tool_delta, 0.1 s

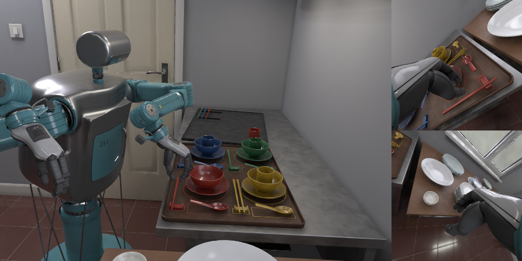R -305 351 597, 0 100 0, 79 0 -61, 48, tips 15 15 124, 21 78 126, 4 78 125. L -43 469 869, 0 100 -6, -100 0 -2, 13, tips 15 -33 124, 21 -61 126, 4 -61 125. Base. Camera 553, 1 34 94, 100 -3 0

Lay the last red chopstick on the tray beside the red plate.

R500500500500500500501t500500500m500500500 L464486463499500501501t500500500i500500500m500500500 B500500500
